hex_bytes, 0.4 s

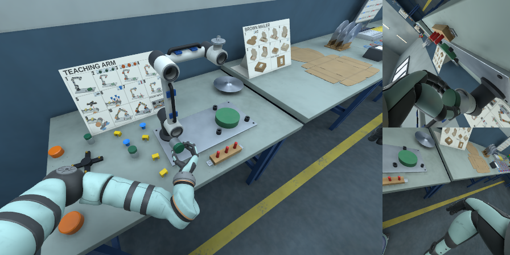R 347 226 165, -19 94 -28, 53 34 77, 81, tips 13 -10 103, 18 89 104, 3 90 105. L -41 452 327, -55 7 83, -83 4 -56, 33, tips 13 -16 104, 18 -61 105, 3 -61 105. Base. Head 0 36. Camera 553, 0 72 69, 100 0 0

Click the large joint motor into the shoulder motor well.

8008008008008008000008008008008008008008008008007DE6C588887974787CC6F800800800800800800800800800800800800800800
